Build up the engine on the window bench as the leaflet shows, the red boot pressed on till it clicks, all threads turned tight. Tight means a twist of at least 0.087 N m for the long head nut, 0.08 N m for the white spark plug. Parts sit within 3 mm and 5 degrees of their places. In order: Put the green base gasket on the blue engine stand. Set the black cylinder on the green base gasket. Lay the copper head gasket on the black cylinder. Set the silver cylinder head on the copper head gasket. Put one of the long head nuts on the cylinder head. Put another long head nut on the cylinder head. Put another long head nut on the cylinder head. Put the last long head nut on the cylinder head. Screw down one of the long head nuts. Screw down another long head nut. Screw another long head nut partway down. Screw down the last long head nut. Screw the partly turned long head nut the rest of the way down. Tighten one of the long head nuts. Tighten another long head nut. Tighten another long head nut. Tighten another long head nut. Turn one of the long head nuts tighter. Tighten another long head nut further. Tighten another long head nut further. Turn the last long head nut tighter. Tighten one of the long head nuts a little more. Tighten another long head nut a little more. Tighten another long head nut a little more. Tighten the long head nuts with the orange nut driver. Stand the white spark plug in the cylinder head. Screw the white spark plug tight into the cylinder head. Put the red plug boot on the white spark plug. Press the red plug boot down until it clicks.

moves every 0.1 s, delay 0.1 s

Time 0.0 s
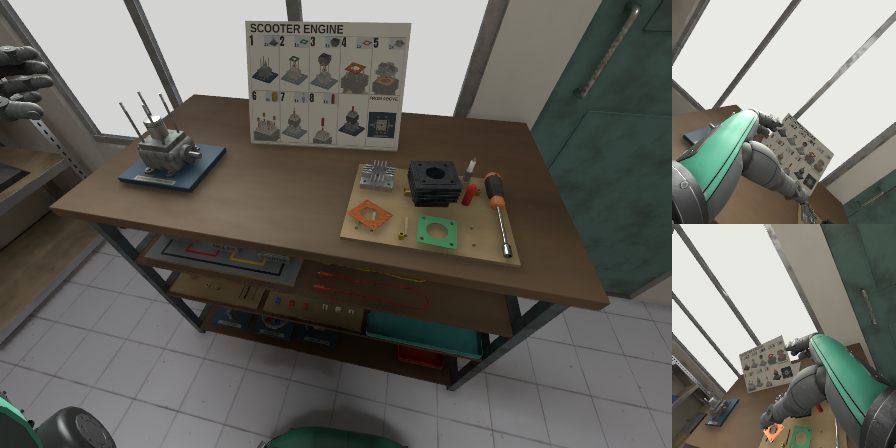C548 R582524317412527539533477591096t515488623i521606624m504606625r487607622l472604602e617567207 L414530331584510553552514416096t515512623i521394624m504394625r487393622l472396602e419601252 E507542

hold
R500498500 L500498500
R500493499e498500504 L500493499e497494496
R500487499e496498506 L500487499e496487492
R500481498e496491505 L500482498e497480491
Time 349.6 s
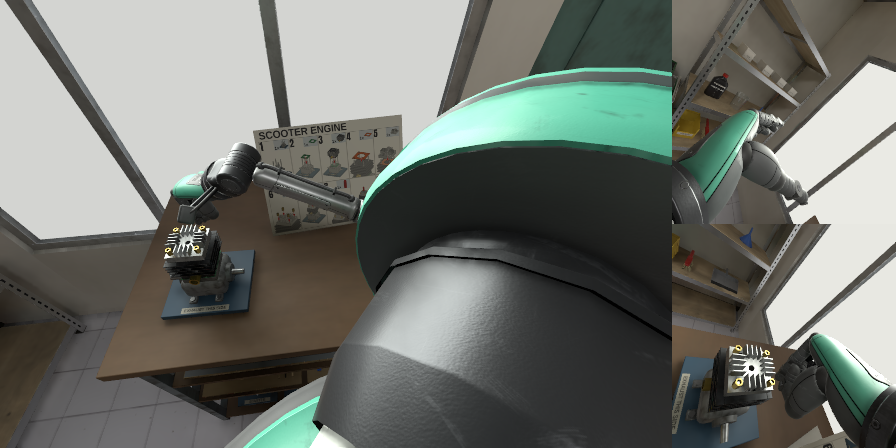C547 R426610353481598507407479531000t521544580i518547624m506544575r490540566l478539560e538589327 L361531212493510599599515505096t515512623i521394624m504394625r487393622l472396602e441598162 E446548

R499503503499478501500
R500507502499492501500
R500509500
R500509499
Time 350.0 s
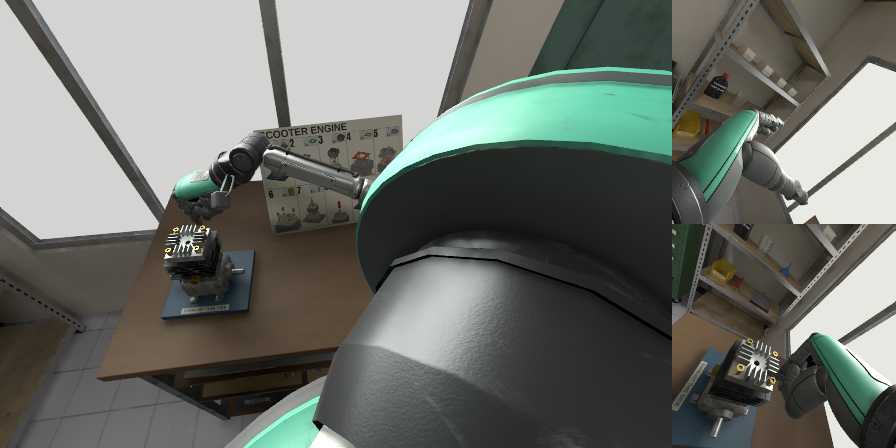C547 R426612353479598501402479505000t521544580i518547624m506544575r490540566l478539560e540582333 L361531212493510599599515505096t515512623i521394624m504394625r487393622l472396602e441598162 E446548

R500509499
R500511500
R501514500
R501518500i499502501
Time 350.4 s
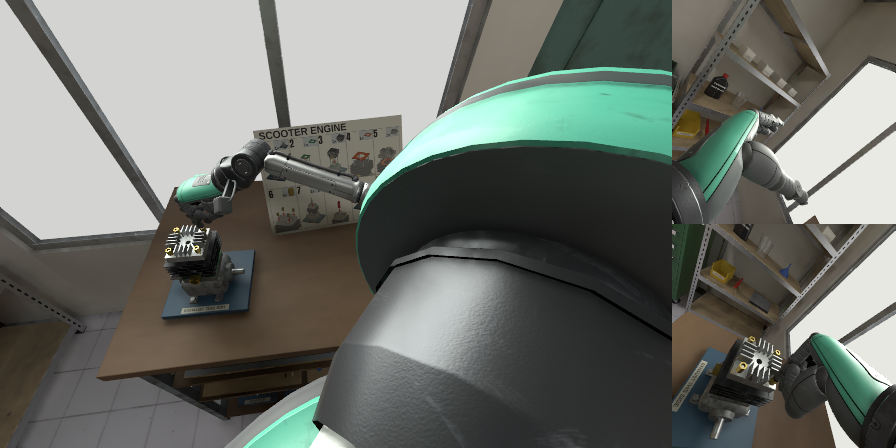C547 R425614354477597501403477505000t521544580i518546624m506544575r490540566l478539560e539583333 L361531212493510599599515505096t515512623i521394624m504394625r487393622l472396602e441598163 E446548

R501518501
R501518501
Ri499504501
Ri499505502
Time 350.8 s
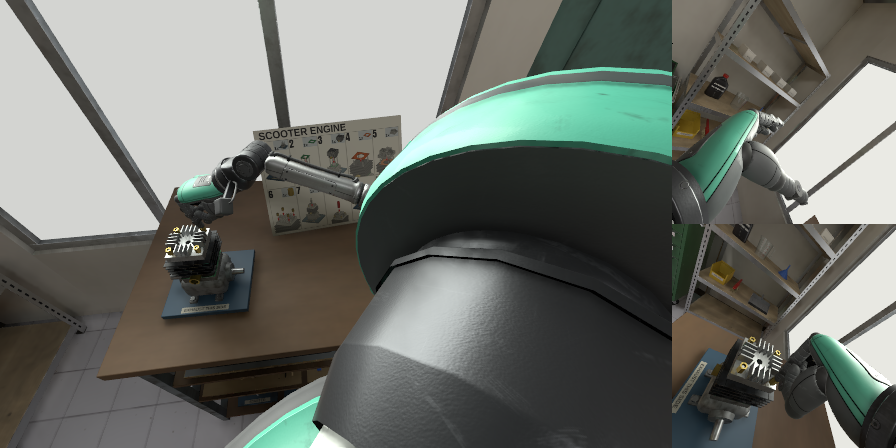C547 R425614354476597501403476505000t521544580i518545623m506544575r490540566l478539560e539584333 L361531212493510599599515505096t515512623i521394624m504394625r487393622l472396602e441598163 E446548

R502518501499501497500i499506502
R502518501499506497500
R502518500499511497500i498507502
R502519500499514497500
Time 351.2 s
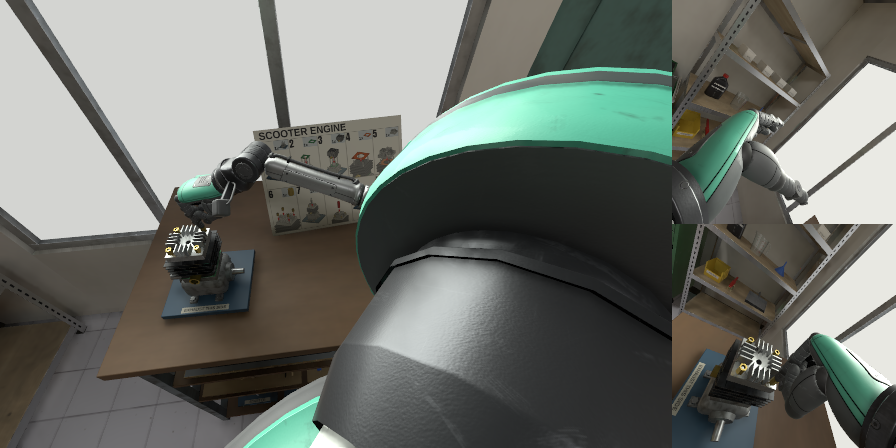C547 R425614354477597502403476511000t521544580i518545623m506544575r490540566l478539560e539584332 L361531212493510599599515505096t515512623i521394624m504394625r487393622l472396602e441598163 E446548

R501519501499514497500
R501519501499514497500i498508503
R502519501499515497500i498509503
R502519501499515497500
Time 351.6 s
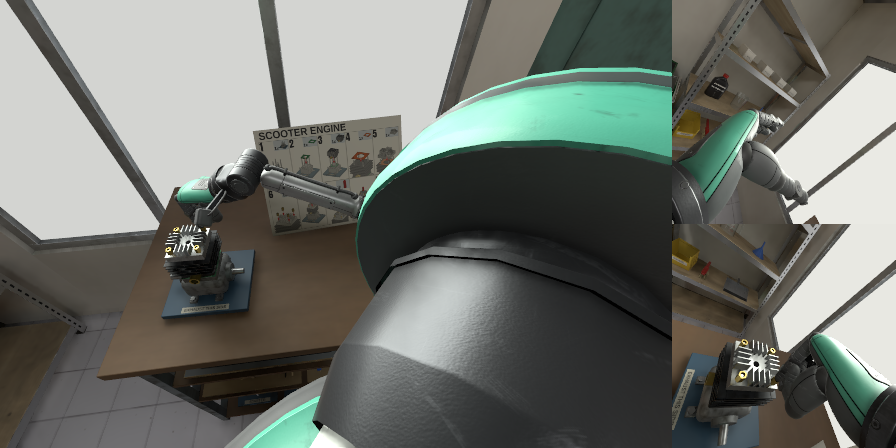C547 R425614354477597507408476531000t521544580i518546624m506544575r490540566l478539560e539588329 L361531212493510599599515505096t515512623i521394624m504394625r487393622l472396602e441598163 E446548

R501519502499515497500i498507502
R501519502498515498500
R501519502498515497500
R501519502499515497500i498508502
